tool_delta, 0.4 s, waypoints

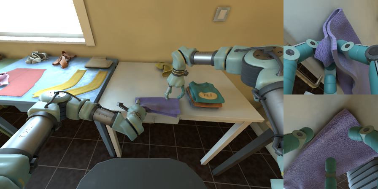R 182 453 504, 0 100 0, 16 0 -99, 56, tips 0 -36 146, 32 18 147, -31 18 146. L -18 484 436, 9 50 86, 5 -86 50, 9, tips 0 15 145, 9 -6 143, -10 -7 144. Base. Head 0 41. Camera 1305, 0 66 75, 100 0 0

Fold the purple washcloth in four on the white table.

R456492483497499511501t500500500i500500500m499500500 L500500500500500500491t500494498i496503498m506504497 B500500500 E500500
